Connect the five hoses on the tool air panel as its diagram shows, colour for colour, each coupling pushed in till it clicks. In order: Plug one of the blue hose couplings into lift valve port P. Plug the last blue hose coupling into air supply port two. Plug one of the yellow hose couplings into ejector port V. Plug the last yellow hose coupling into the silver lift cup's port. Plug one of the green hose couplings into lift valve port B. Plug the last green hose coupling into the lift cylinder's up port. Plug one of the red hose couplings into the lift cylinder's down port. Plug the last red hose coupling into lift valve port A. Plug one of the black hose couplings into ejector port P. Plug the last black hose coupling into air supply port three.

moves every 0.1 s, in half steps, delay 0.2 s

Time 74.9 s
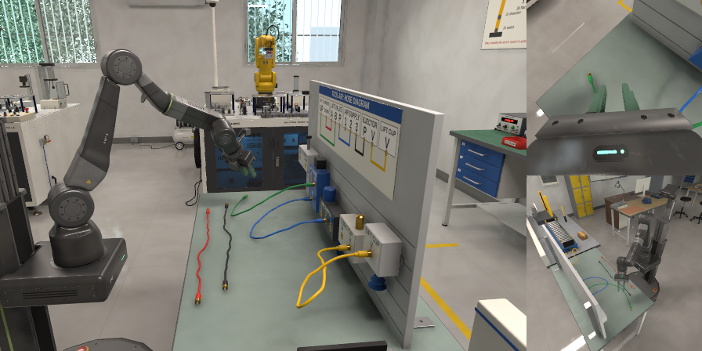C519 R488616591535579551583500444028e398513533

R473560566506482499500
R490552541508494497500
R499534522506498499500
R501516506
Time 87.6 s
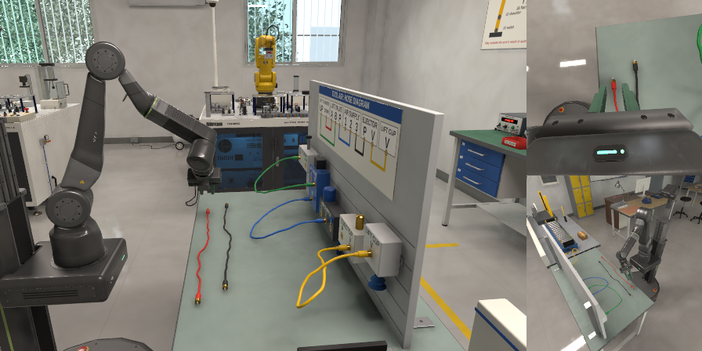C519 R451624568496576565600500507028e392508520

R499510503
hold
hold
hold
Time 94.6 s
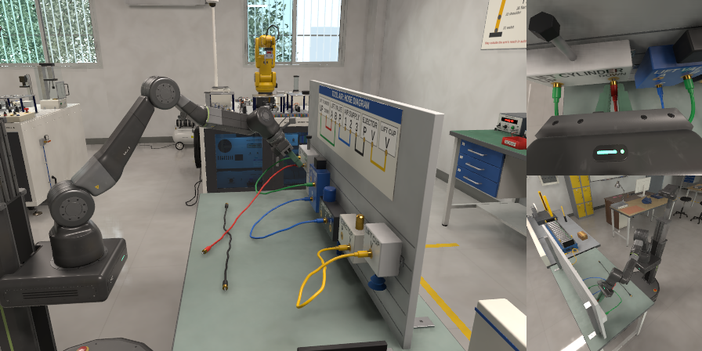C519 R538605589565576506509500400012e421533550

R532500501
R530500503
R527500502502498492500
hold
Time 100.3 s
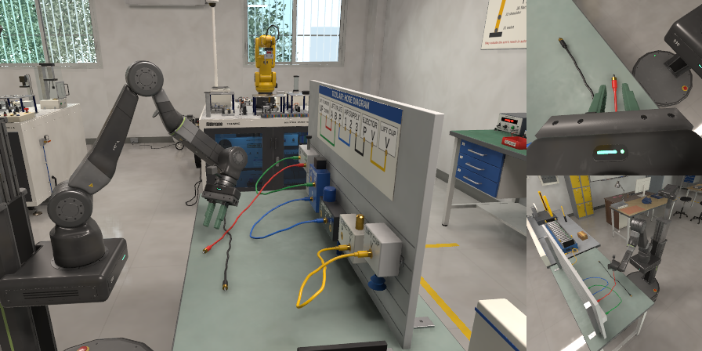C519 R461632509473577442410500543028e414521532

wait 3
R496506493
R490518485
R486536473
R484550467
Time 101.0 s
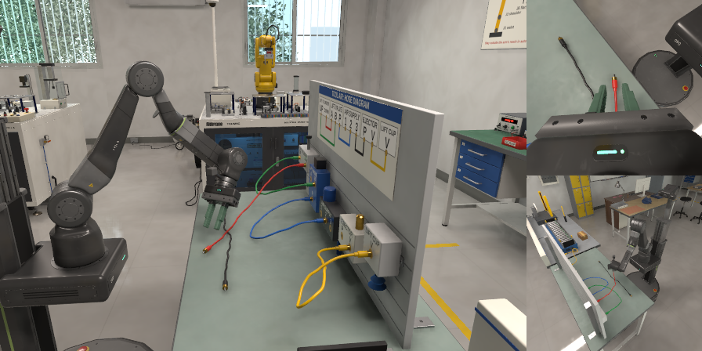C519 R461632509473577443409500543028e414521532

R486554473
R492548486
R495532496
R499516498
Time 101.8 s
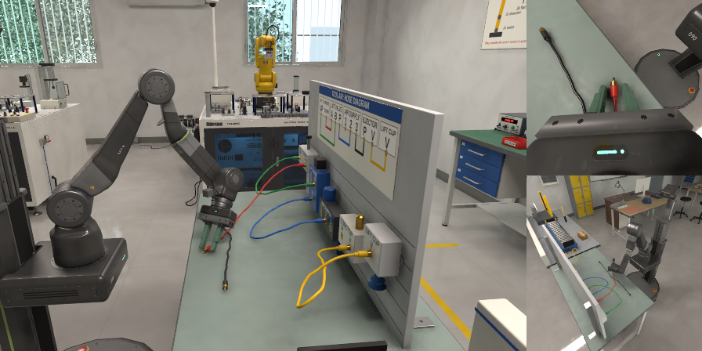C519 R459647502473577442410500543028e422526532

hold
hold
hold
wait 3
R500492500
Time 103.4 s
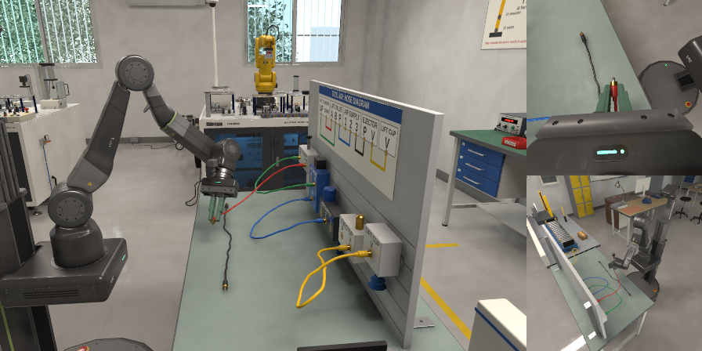C519 R464626509487577438402500520012e406516531

R550464554500436500500
R551468555502438499500
R552472557502438499500
R553476559502436499500
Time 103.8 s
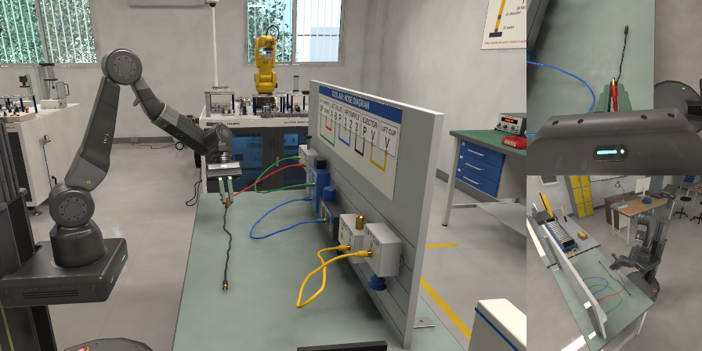C519 R476615522520577440406499467012e398512532

R555480562502436499500
R557484561502436499500
R557488561500436500500
R559490560500436500500
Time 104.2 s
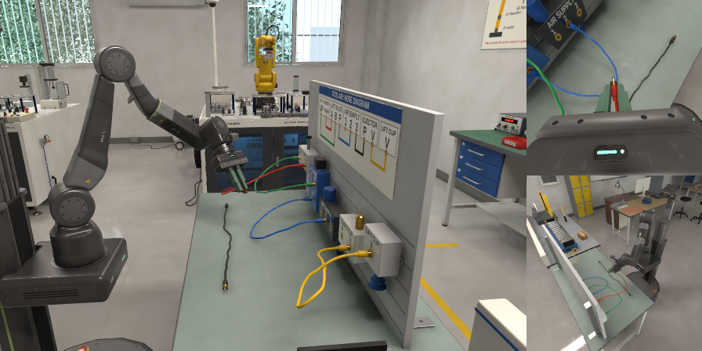C519 R487610535545577456431500428011e394510531

R559494560502436499500
R561498561502436499500
R571504562502440499500
R585510560502448499500
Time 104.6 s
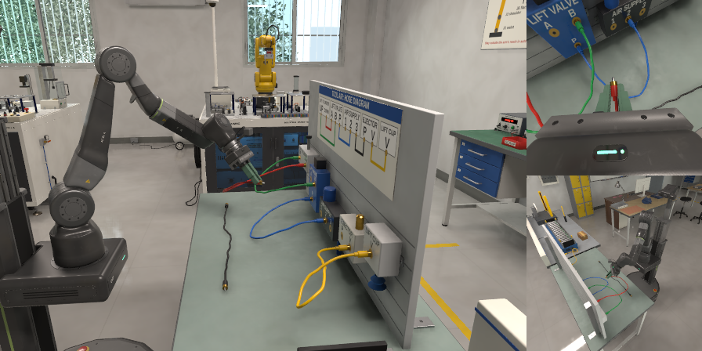C519 R498608547559578478466499406012e395511530

R595514549500466500500
R595514535500484500500
R578510520
R556504507
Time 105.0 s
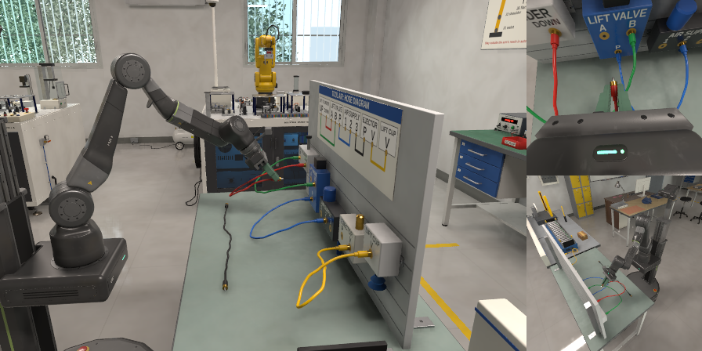C519 R514609561563577504506500400012e406517534

R532498501
R513498499
hold
R499498498
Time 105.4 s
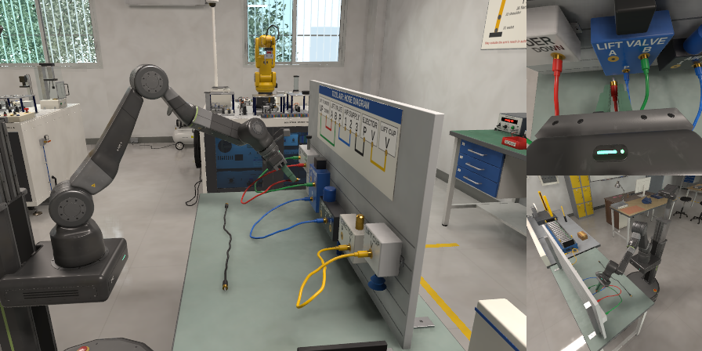C519 R530612565563578506510500401012e416523537

hold
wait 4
R506498499
R513498499501502502500
R519498500499502503500
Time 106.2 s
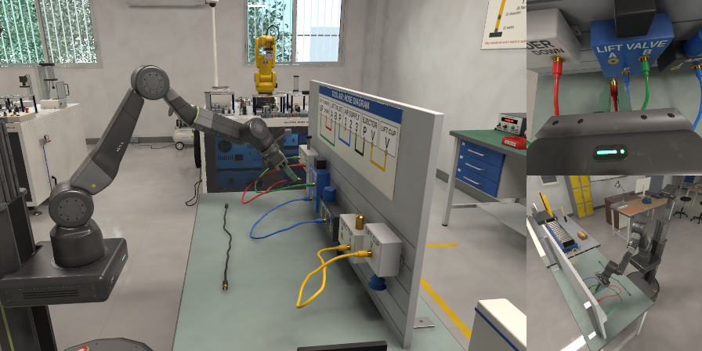C519 R531611565563577506510500401012e416524538

R521496499499502503500
R521494499
R518496498501502502500
R513496499
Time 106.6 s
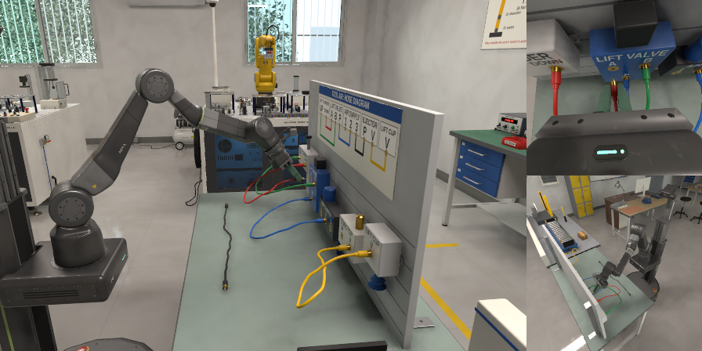C519 R535611565562578505509500400012e419526539

R512496500
R512498500
R512500500
R512498500499500498500
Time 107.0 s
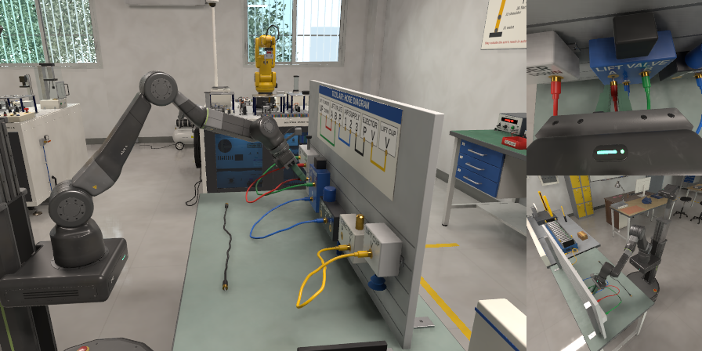C519 R539611566561579505508500400012e421528539

R514500500
R517500501
R522500501501498494500
R527500502
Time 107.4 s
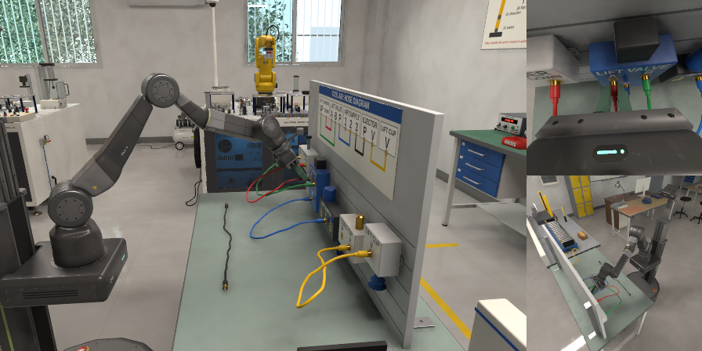C519 R540611566561579504508499400012e423530540

R524500501501500494500
R524500501
R527500502
hold
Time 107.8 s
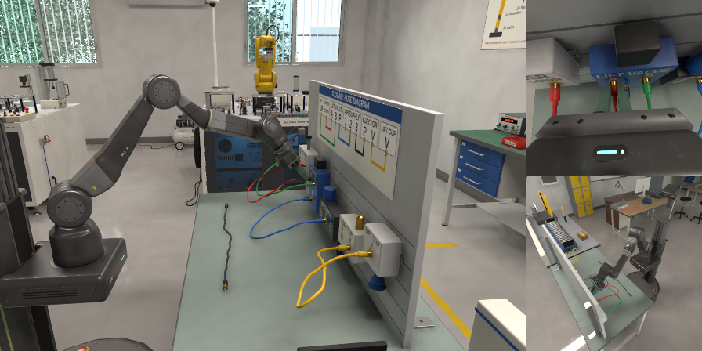C519 R542611566561579505509499400012e424531540

hold
R513500501502500496500
R502498499502500499500
R494498499
R490498499
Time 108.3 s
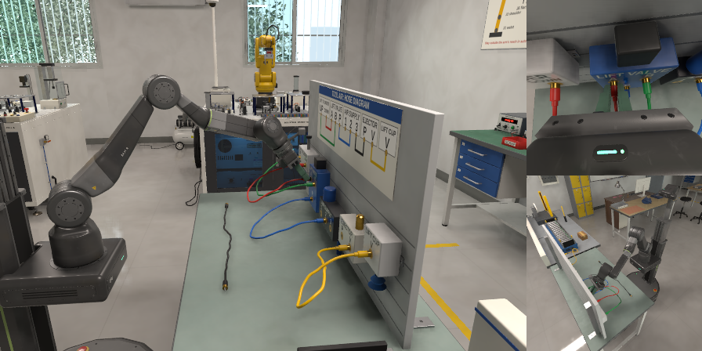C519 R542611566561579505508500400012e424531540

R489498497
hold
hold
R496496498500500500500 B500500500
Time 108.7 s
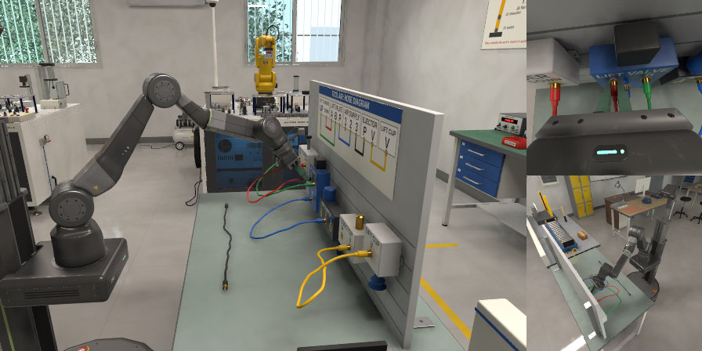C519 R542611566561579505508500400012e423530540

hold
hold
hold
R499498498
hold
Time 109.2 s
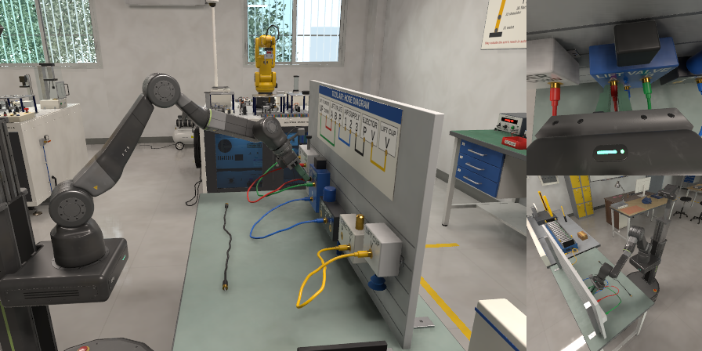C519 R542611566562579505509500400012e423530539

hold
hold
R497498499500500500516
hold
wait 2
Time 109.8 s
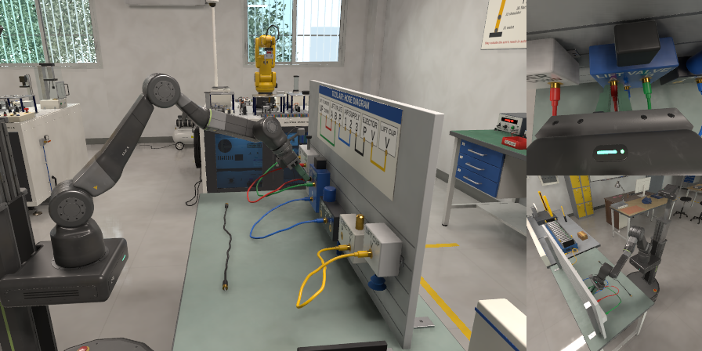C519 R542611566561579505509500400012e423530540

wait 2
R496496498
R489492497
R476480496
R462458493
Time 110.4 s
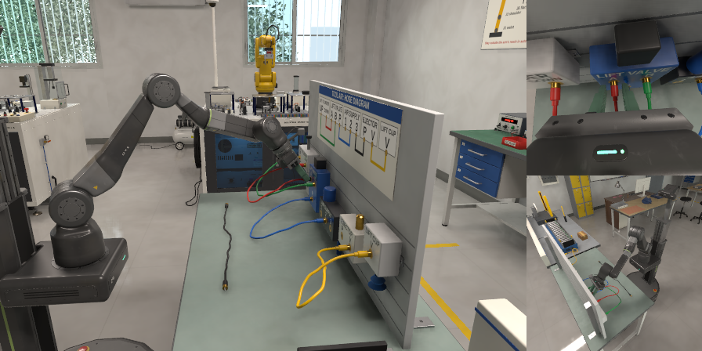C519 R541611566561579505509500400028e423530540

R450436484501502502500
R434422466501508502500
R424420446500516500500
R421432427499528498500
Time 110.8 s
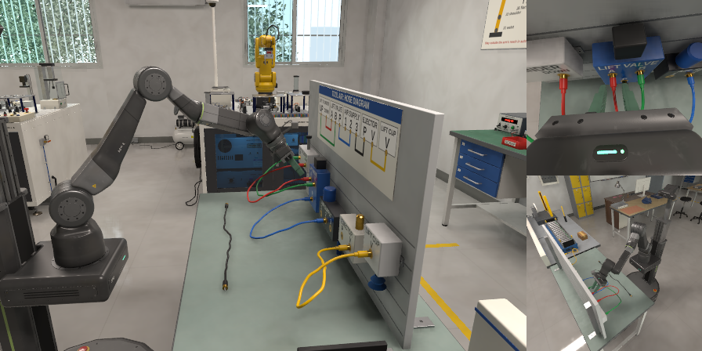C519 R534603564561579505508500400028e416523537

R423450411500540500500
R429468401500546500500
R431480397499548498500
R433492393497550499500
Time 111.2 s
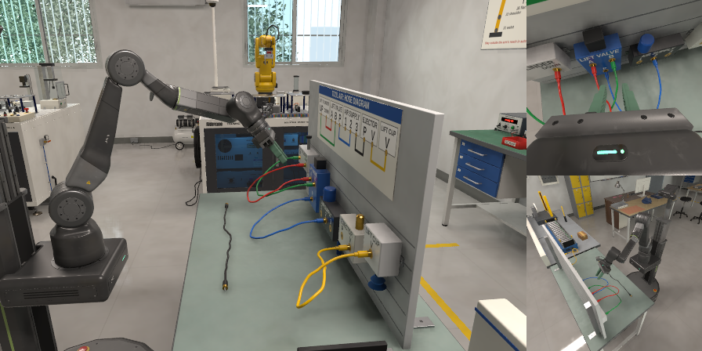C519 R519589549561579493489501401028e400512528

R434500390498550501500
R437510391500550500500
R438518390499550498500
R441526391497550499500
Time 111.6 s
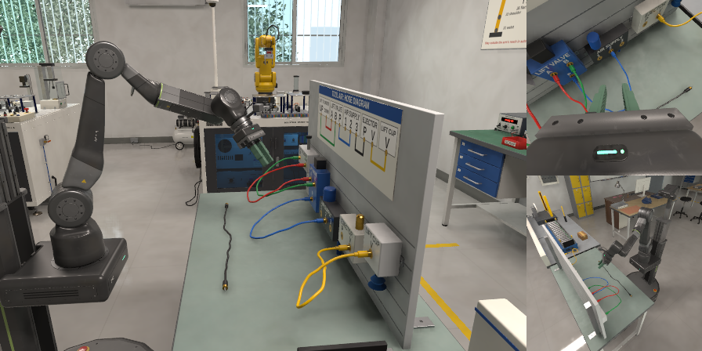C519 R506586530557578474459500409028e390507521

R443532394498550501500
R444540396500550500500
R445546397499550498500
R449554402497550499500
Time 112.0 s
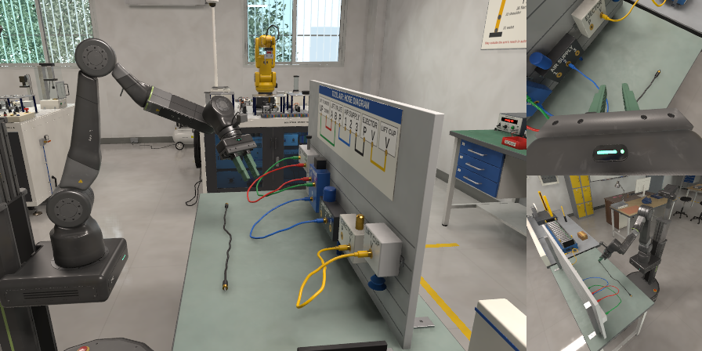C519 R494591506544578456429500429028e387506517

R452560408497548499500
R454572411498544501500
R457582416498540501500
R469592427498528501500
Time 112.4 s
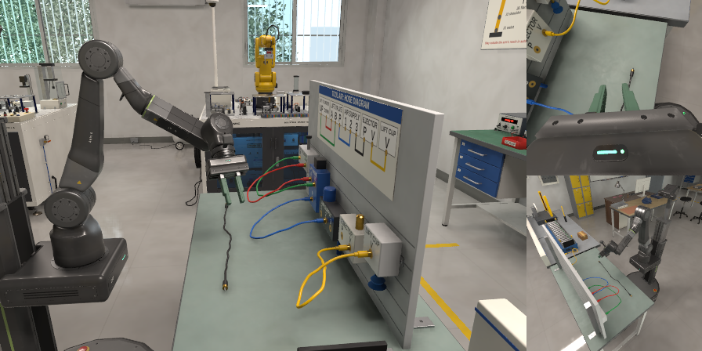C519 R483601485526577442408500460028e393508514

R477594441500516500500
R488580458
R493560474
R497536488
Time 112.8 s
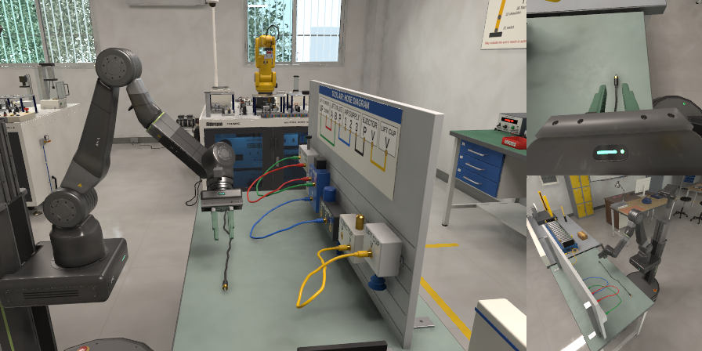C519 R476622466509577437401500485028e406513510

R500516496
R499504498
R497500499
hold
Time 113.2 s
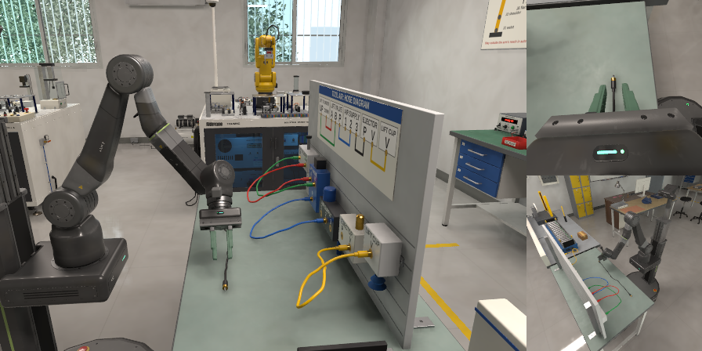C519 R475631462509577437401500485028e413517508

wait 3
R499500498
R500506493499502498500
R502516485499504498500
R506536475500506500500
